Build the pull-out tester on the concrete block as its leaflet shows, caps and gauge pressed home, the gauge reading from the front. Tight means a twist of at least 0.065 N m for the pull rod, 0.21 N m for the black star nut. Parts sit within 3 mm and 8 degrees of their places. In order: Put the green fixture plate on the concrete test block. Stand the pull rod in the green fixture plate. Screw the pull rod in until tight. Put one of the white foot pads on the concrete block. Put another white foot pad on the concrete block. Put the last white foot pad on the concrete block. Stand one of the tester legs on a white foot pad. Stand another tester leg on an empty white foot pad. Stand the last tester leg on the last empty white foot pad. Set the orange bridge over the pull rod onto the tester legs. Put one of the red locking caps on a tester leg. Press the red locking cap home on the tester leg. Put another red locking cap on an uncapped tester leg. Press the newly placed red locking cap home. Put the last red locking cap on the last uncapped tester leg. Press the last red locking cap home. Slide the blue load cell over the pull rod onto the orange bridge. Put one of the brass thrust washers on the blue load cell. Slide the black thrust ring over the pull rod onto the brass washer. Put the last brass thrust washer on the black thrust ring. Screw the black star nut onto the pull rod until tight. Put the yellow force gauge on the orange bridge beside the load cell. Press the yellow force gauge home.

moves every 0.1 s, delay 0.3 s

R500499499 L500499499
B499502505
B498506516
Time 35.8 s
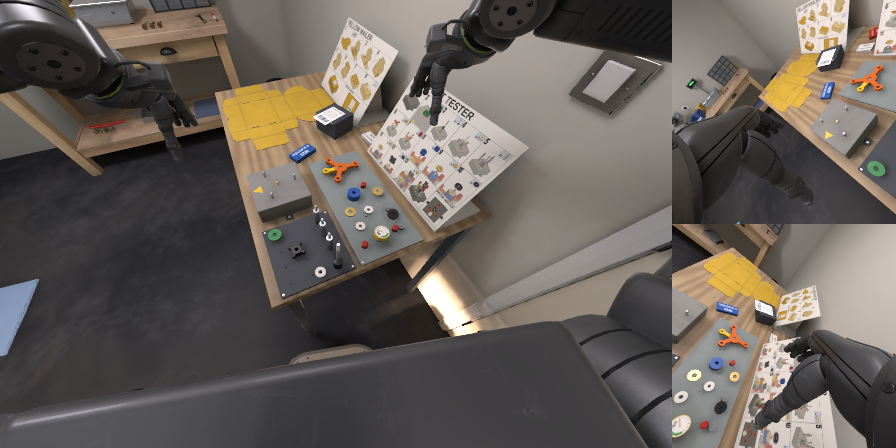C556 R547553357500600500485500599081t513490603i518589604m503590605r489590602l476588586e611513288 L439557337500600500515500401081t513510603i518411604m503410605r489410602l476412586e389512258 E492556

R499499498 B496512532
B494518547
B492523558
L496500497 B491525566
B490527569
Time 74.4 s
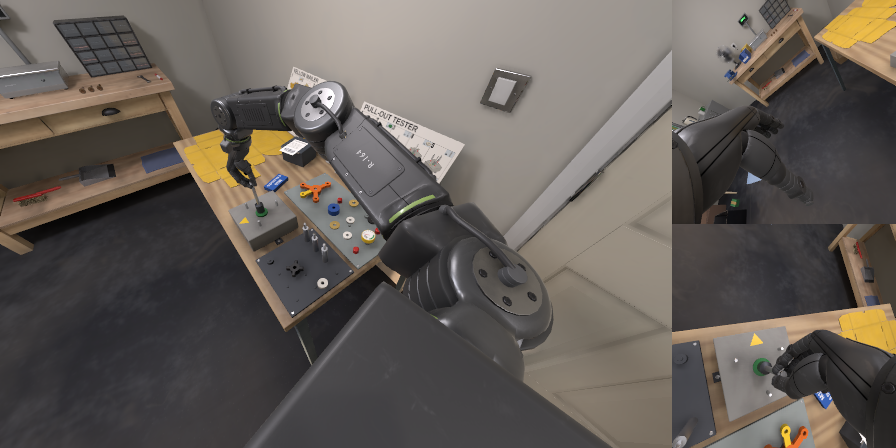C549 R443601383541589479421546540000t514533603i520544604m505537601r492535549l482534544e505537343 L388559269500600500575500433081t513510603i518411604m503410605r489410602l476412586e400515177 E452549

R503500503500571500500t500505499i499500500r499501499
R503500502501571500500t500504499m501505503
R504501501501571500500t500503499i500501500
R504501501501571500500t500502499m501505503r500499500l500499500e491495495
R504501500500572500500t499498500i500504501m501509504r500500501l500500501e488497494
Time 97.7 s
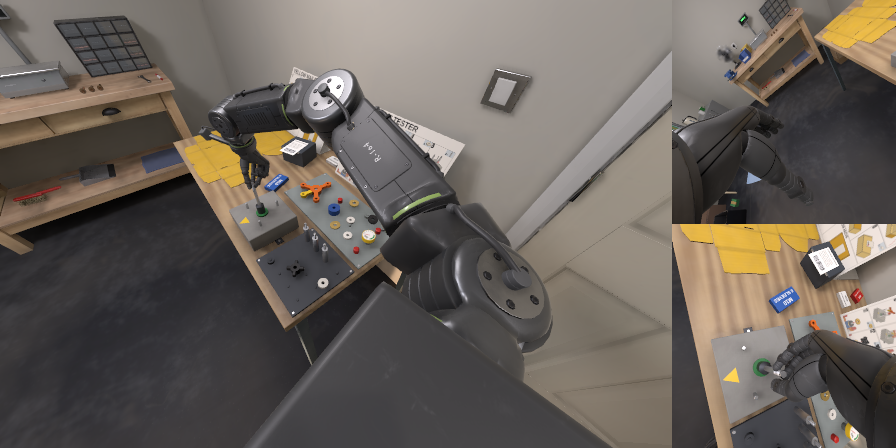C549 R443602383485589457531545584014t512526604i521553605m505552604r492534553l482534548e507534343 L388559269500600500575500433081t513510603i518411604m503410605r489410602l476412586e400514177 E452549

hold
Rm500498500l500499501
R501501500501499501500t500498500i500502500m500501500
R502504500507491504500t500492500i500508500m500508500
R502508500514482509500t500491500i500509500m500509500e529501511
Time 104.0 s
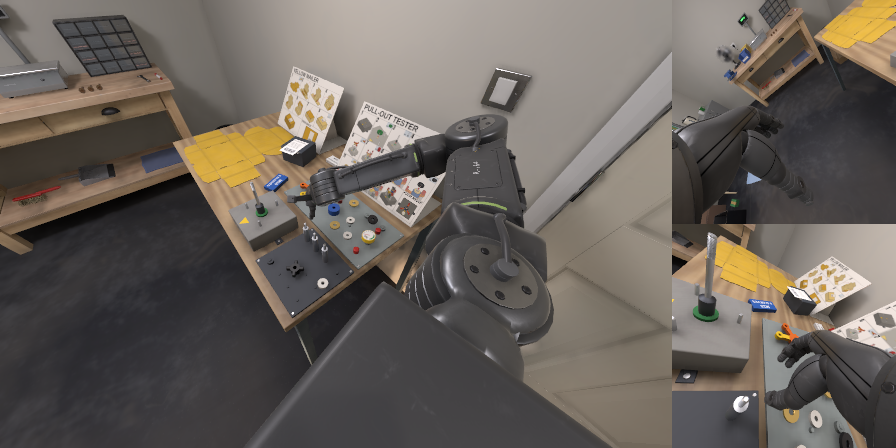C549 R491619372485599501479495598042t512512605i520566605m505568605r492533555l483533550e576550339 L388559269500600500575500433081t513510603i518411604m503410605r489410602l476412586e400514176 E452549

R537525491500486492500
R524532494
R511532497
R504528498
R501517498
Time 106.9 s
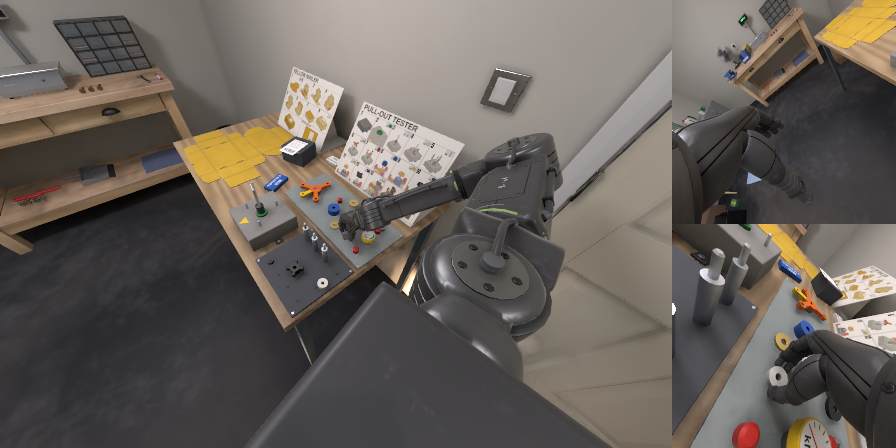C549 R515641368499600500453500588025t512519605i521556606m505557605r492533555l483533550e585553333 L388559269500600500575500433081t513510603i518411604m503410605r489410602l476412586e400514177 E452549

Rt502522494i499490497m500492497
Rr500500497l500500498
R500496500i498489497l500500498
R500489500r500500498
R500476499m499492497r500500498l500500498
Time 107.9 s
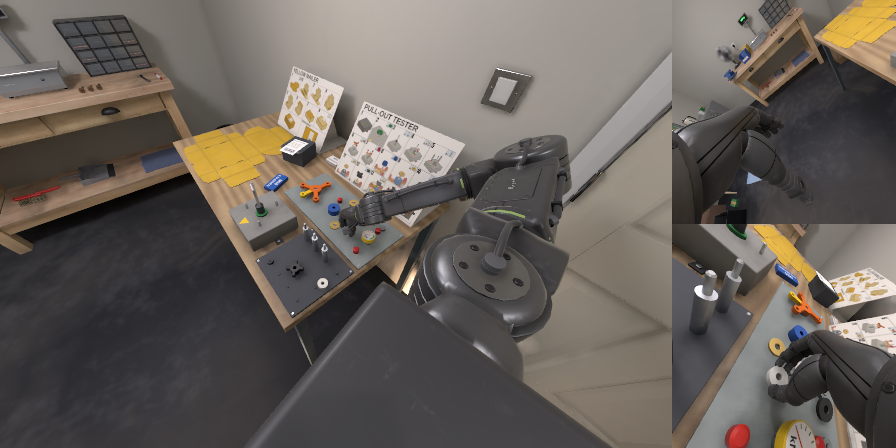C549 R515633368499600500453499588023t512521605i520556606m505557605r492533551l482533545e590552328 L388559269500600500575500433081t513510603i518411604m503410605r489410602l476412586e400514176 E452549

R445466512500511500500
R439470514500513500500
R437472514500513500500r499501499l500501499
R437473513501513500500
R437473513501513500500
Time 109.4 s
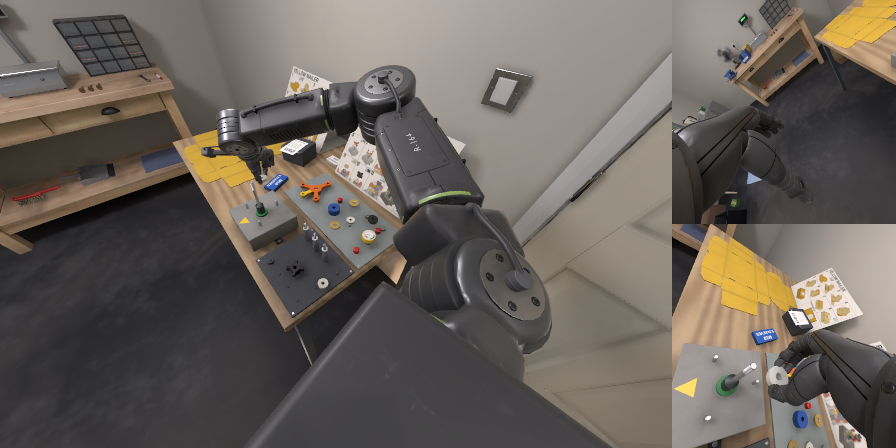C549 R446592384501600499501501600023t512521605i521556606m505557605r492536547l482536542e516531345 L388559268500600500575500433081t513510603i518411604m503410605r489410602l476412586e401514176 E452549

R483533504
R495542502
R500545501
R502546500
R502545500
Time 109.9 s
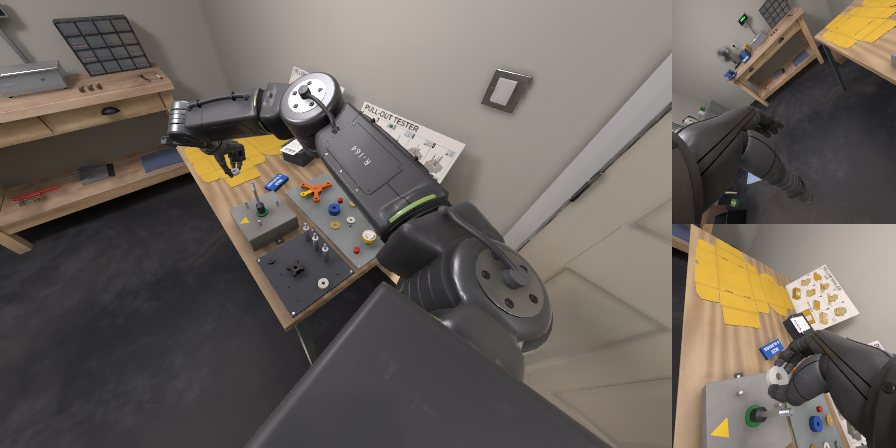C549 R430596388500600500513500599023t512521605i521556606m505557605r492536547l482536542e497537338 L388559268500600500575500433081t513510603i518411604m503410605r489410602l476412586e401514176 E452549

R502542499
R502535500
R501525499
R502513500
hold
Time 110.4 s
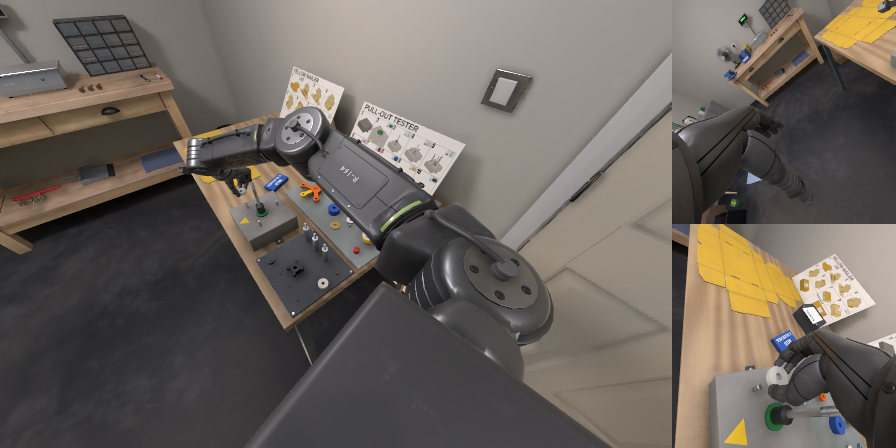C549 R430615388500600500513500599023t512521605i521556606m505557605r492536547l482536542e495548337 L388559268500600500575500433081t513510603i518411604m503410605r489410602l476412586e401514176 E452549

hold
hold
R501500499
hold
R501501498501500501500
R502504498502500502500
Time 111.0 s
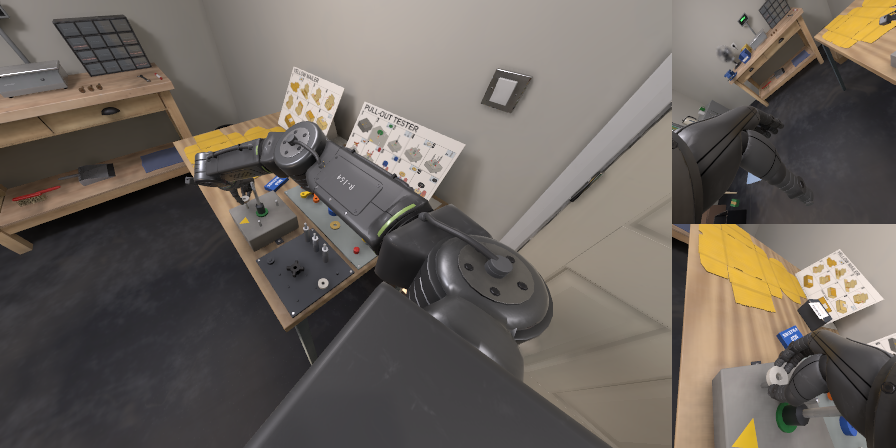C549 R430620389500600500513500599023t512521605i521556606m505557605r492536547l482536542e494551337 L388559268500600500575500433081t513510603i518411604m503410605r489410602l476412586e401514176 E452549

R502507497
R502509498
R501511499501500501500
R501514499
R501515499
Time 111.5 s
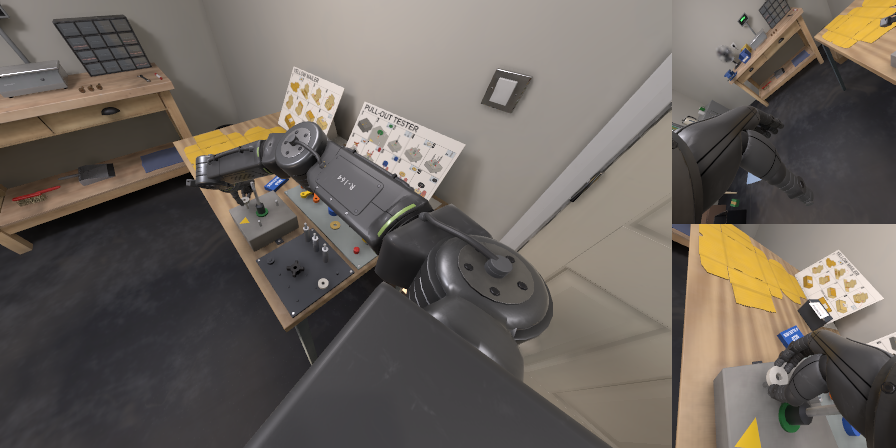C549 R430622388498600502513498599023t512521605i521556606m505557605r492536547l482536542e495552337 L388559268500600500575500433081t513510603i518411604m503410605r489410602l476412586e401514176 E452549

R501514499
R502511499t501510498i499494499m500496499
Rt501500500i500499500m500499500
Rt500499500i500501500m500501500
R501501499t500498500i500502500m500502500
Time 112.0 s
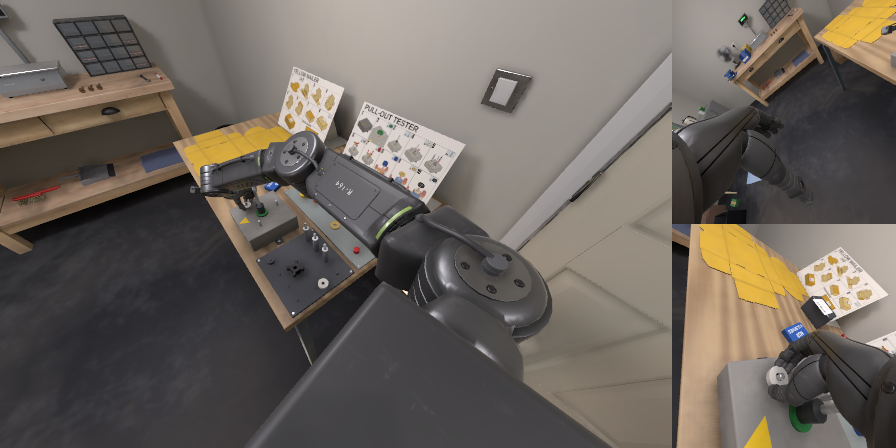C549 R430628388498600503513498599023t512521605i521556606m505557605r492536547l482536542e493556336 L388559268500600500575500433081t513510603i518411604m503410605r489410602l476412586e401514176 E452549

Rt500498500i500502500m500502500
Rt500497500i500502500m500503500
Rt500492500i500508500m500507500r500500502l500499503
Rt500491500i499507499m500505500r500499503
Rt500491500r500498506l501498505
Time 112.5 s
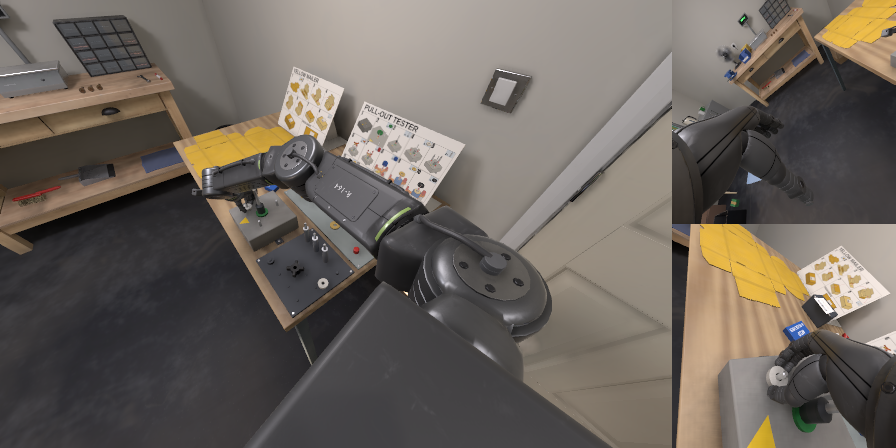C549 R429628388497600503513498599027t512519604i521558606m505559605r492536547l482536542e493556336 L388559268500600500575500433081t513510603i518411604m503410605r489410602l476412586e401514176 E452549

Rr500500504l500499502
Rt501494500r500500502l501498503
Rr500500502
Ri500499500l501499502
Rr500500502
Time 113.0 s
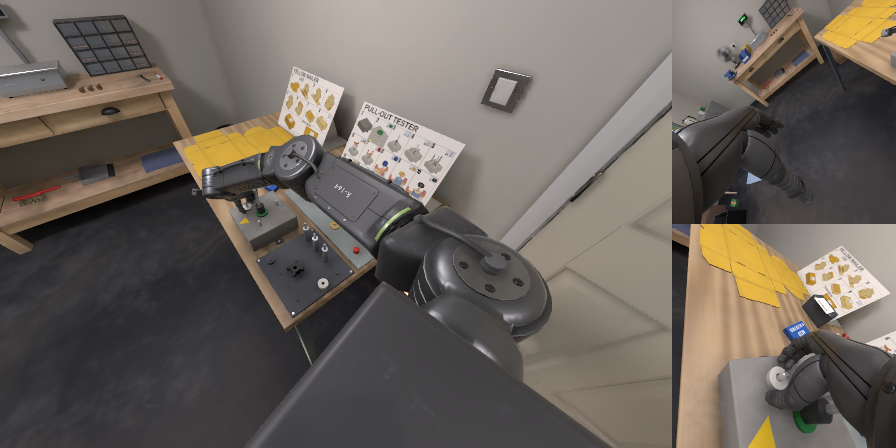C549 R429629388497600503513498599040t512512604i520566605m505565605r492535552l482533547e493556336 L388559268500600500575500433081t513510603i518411604m503410605r489410602l476412586e401514176 E452549

hold
Rt500498501r500500501l500501501
Rt500499501
Rt500502500
R501499499
R501489499
R502475499t500502500
R502457499e506471507
R502443499
R502434499
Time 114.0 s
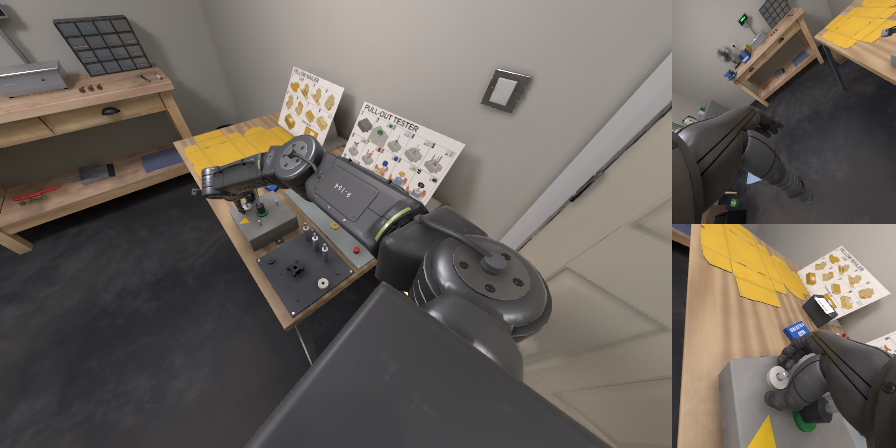C549 R429627388497600503513498599040t513513604i520565605m505565605r492534555l482533550e494554337 L388559268500600500575500433081t513510603i518411604m503410605r489410602l476412586e401514176 E452549

R503431499t500498500i500502500m501503500
R507432499500499499500
R515439499500497499500e521464505
R532464499500493499500
R549493498499489499500
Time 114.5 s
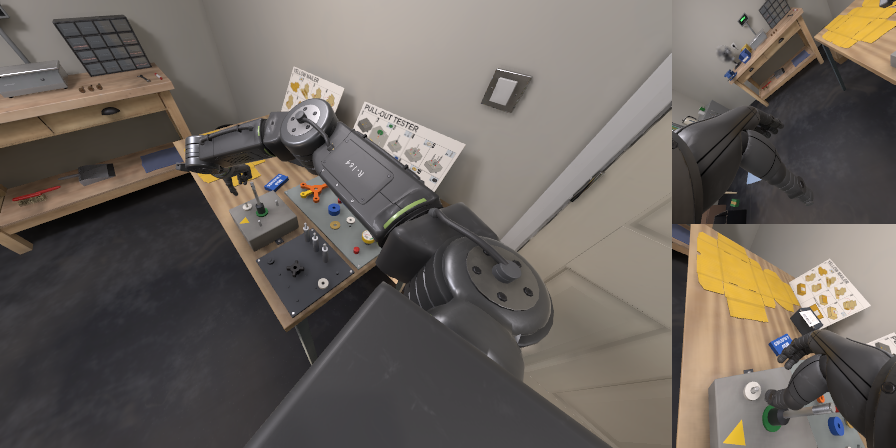C549 R430602388497600503513497599040t513513604i520566605m505566605r492534555l482533550e500538340 L388559268500600500575500433081t513510603i518411604m503410605r489410602l476412586e401514176 E452549

R560517498499487499500
R564529497499486500500
R564534497499486500500
R563534496499485499500
R563533495499485499500e570524504
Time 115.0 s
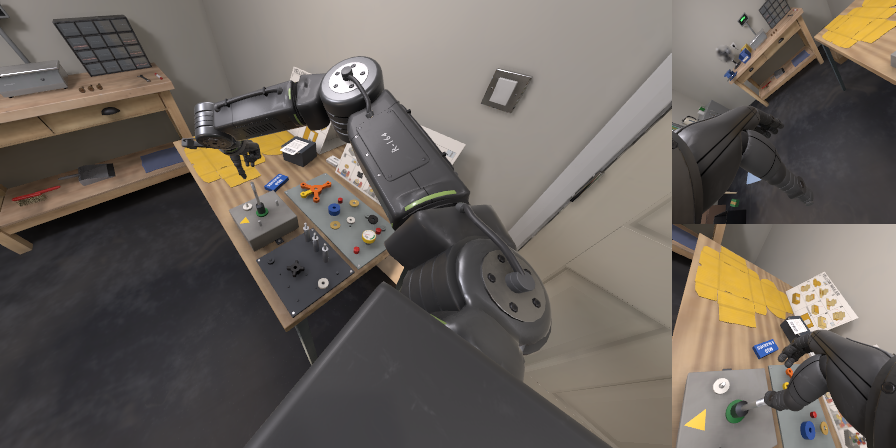C549 R446594388498600503500497600043t513512604i520567605m506568605r492534555l482533550e522531347 L388559268500600500575500433081t513510603i518411604m503410605r489410602l476412586e401514176 E452549

R563533495499486499500e569530499
R564532496499486499500e568530493
R563532497499486499500e566529487
R563532497499486499500
R563532497499486499500
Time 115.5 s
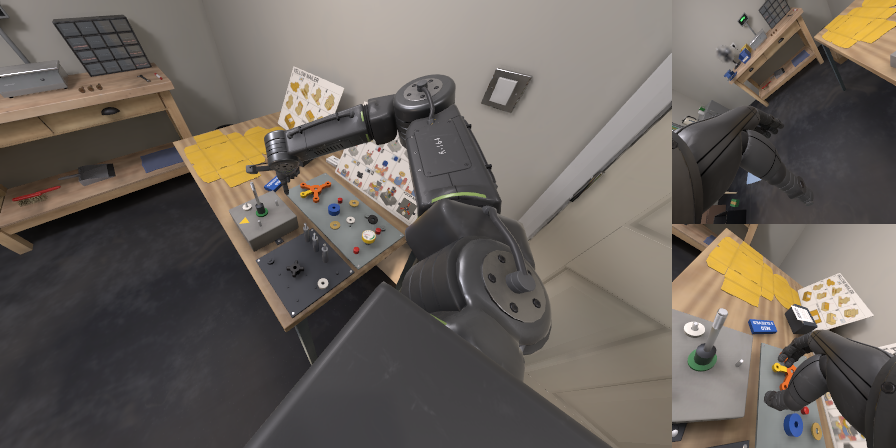C549 R472608386498600502479498598043t513512604i520567605m506568605r492534555l482533550e552541348 L388559268500600500575500433081t513510603i518411604m503410605r489410602l476412586e400514176 E452549

R563532497500486499500
R562532497500486500500
R560531496500487500500
R556529497499488500500
R542527497499491499500
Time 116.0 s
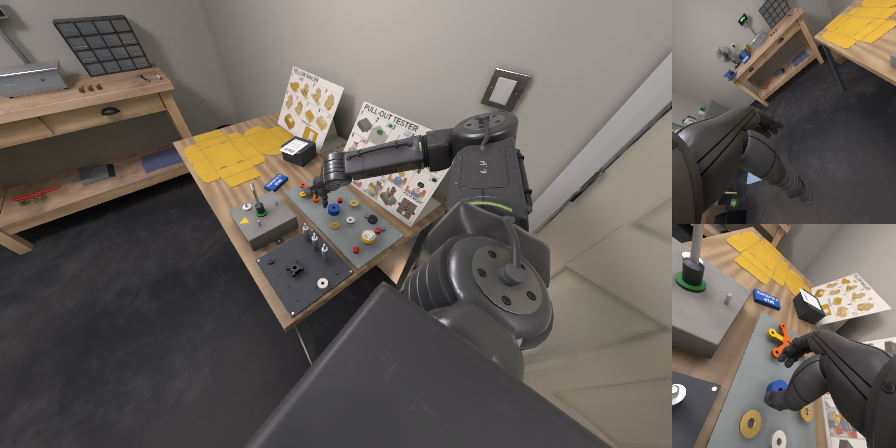C549 R499622386499600501459499591043t513512604i520567605m506568605r492534555l482533550e577550339 L388559269500600500575500433081t513510603i518411604m503410605r489410602l476412586e400514176 E452549

R527524498500494499500
R513515499
R505508499
hold
hold
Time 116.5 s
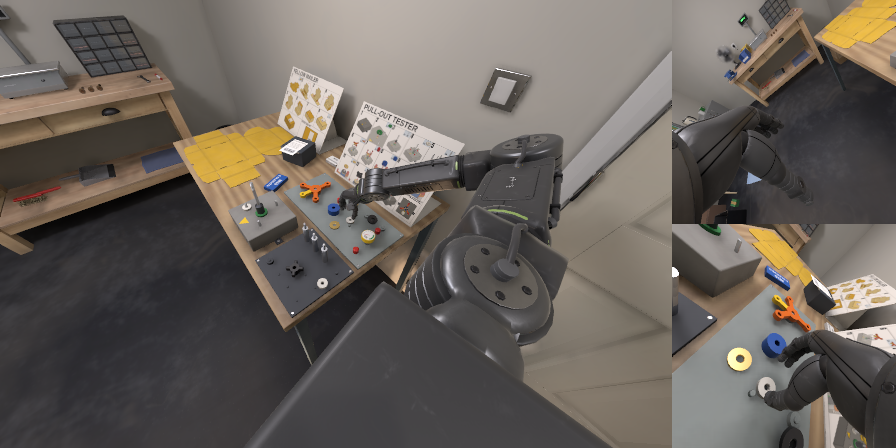C549 R517634385500600500446500584043t513512604i520567605m506568605r492534555l482533550e586552332 L388559269500600500575500433081t513510603i518411604m503410605r489410602l476412586e400514177 E452549

hold
hold
R499506499
R499514499t500503500i500497500m500497500
R499517499499500501500t500505500i500495500m500495500
R499514499t500505500m500495500
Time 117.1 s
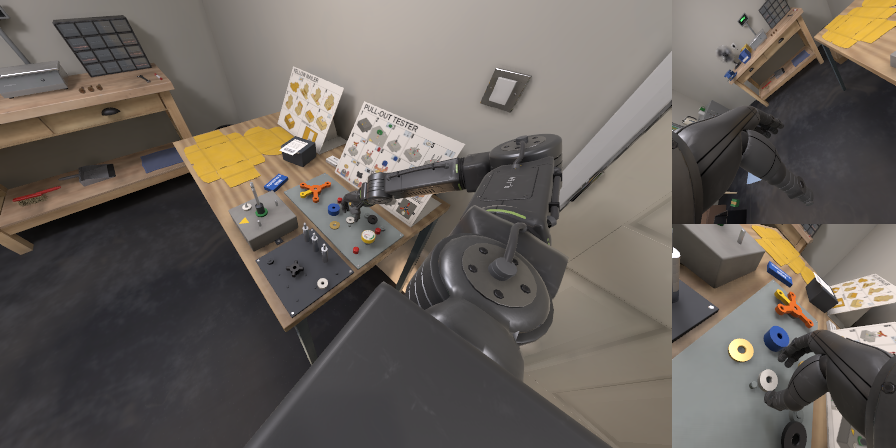C549 R518636385500600500446500584043t513512604i520567605m506568605r492534555l482533550e586552332 L388559269500600500575500433081t513510603i518411604m503410605r489410602l476412586e400514177 E452549

R500508499t500504500i500495500m500495500
Rt500504500i500496500m500495500
Rt500504500i500496500m500495500
Rt500504500i500496500m500495500
Rt500501500i500496500m500495500
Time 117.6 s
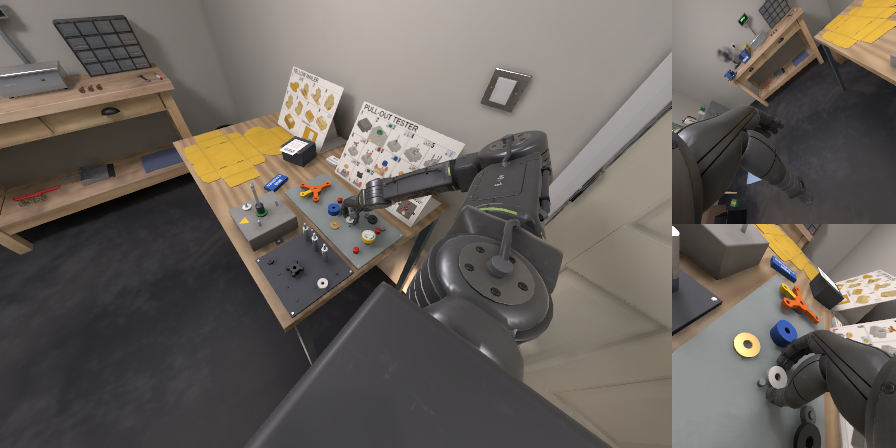C549 R518641385499600499446500584031t513517604i520561605m506561605r492534555l482533550e583553335 L388559269500600500575500433081t513510603i518411604m503410605r489410602l476412586e400514176 E452549

Ri499500500m500499500
Rt500508498i499498499m499497498l500500499
Rt501516496i499495498m499494497r500500498l500500498
Rt501519495i499492498m499492497
Rr500500498l501500498
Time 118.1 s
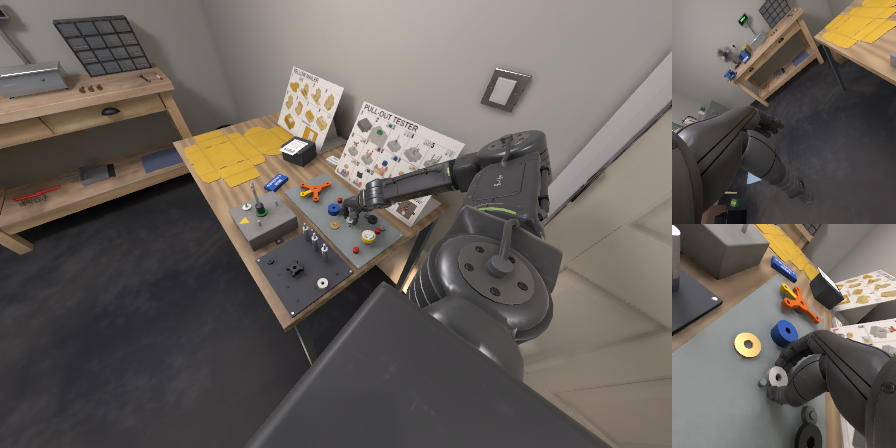C549 R518641385499600500446500584027t513518605i520557605m506558606r492534555l482533550e583553335 L388559269500600500575500433081t513510603i518411604m503410605r489410602l476412586e400514177 E452549

R500495499m500491497r500500498l501500498
R500488499i499492498r500500498
R494480500r500500498l500500498
R483475501
R467474503r500500498l500500498
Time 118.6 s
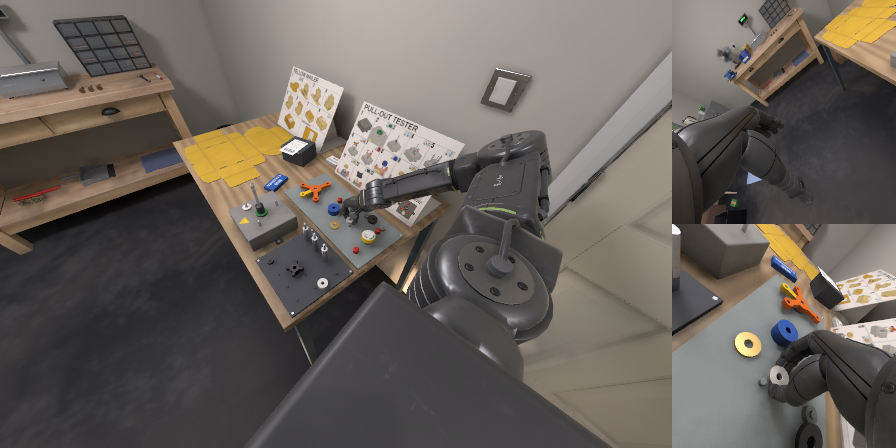C549 R518641385499600499446500584023t513521604i519557605m505557605r492534552l483533547e584553334 L388559269500600500575500433081t513510603i518411604m503410605r489410602l476412586e400514176 E452549

R451476504
R440478505r500500498l500501498
R435480506
R434481506
R434481505501500500500r500501499l500501499
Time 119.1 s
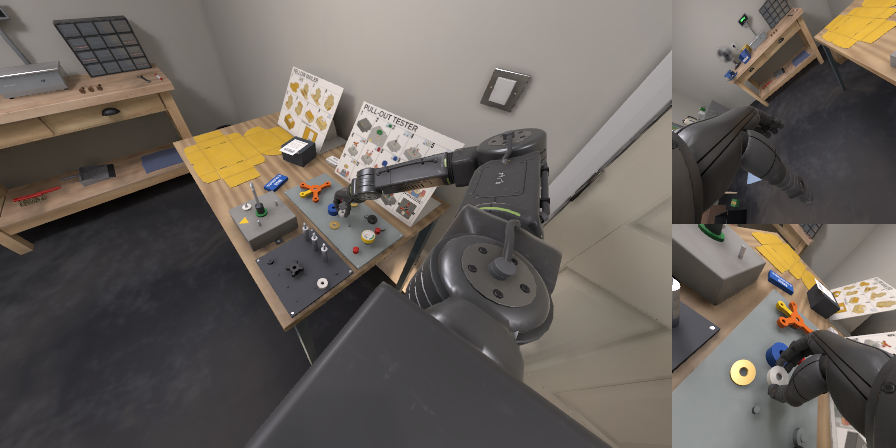C549 R506631386499600499446500584023t513521604i519557605m505557605r492534549l482533544e577551339 L388559269500600500575500433081t513510603i518411604m503410605r489410602l476412586e400514177 E452549

R434481505
R434480506
R435481506
R438482505r499501499
R448488504
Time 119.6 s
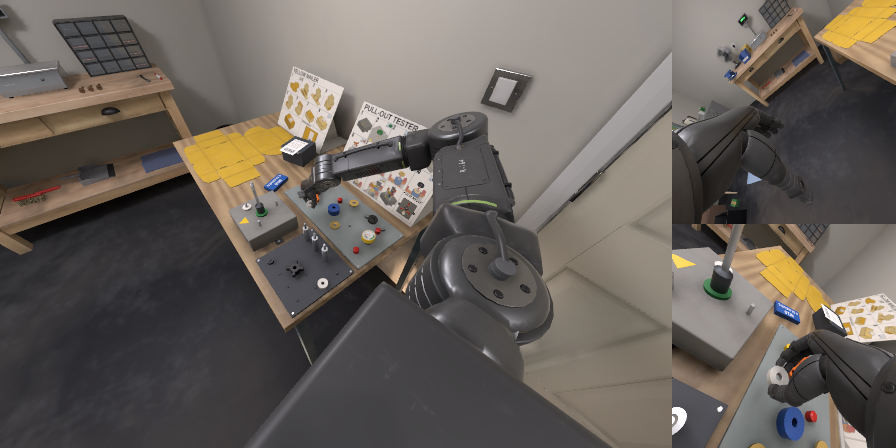C549 R478624389500600500446500584023t513521604i519557605m505557605r492535548l482535543e554549348 L388559269500600500575500433081t513510603i518411604m503410605r489410602l476412586e400514176 E452549

R463497502
R479504501
R491504500
hold
hold
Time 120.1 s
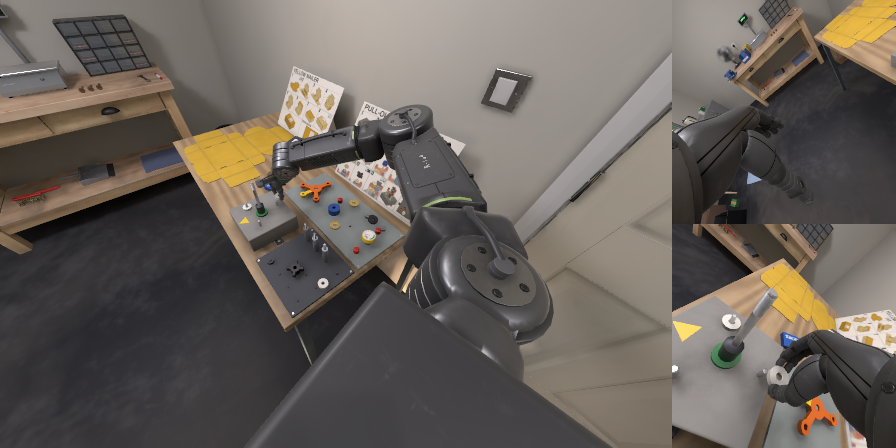C549 R456619392500600500446500584023t513521604i519557605m505557605r491536547l482535543e536549350 L388559268500600500575500433081t513510603i518411604m503410605r489410602l476412586e401514176 E452549

hold
R501503498499500501500
R501506498499500502500
R501509498
R501509499
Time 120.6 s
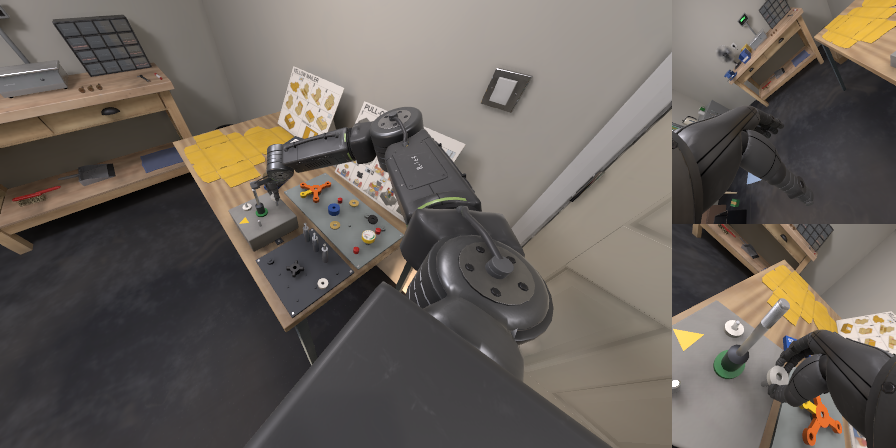C549 R454620392499600500446500584023t513521604i519557605m505557605r491536547l482535543e535550350 L388559268500600500575500433081t513510603i518411604m503410605r489410602l476412586e401514176 E452549

R501512499
R500514499
R500514499
R501512499t500513497i500494499m500494499
R501508499t500504499i500498499m500498499
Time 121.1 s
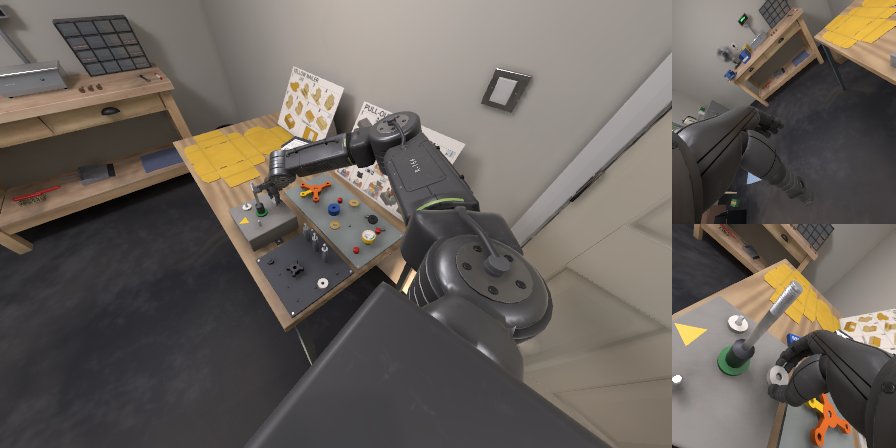C549 R454625391498600499446500584023t513521604i519557605m505557605r491536547l482535543e535552350 L388559268500600500575500433081t513510603i518411604m503410605r489410602l476412586e400514176 E452549

Rt500499500i500501500m500500499
Rt500499500i499501500m500501500
Rt500498500i500502500m500502500
Rt500498500i500503500m500502500
Rt501494500i500506500m500506500r500499501l500500501
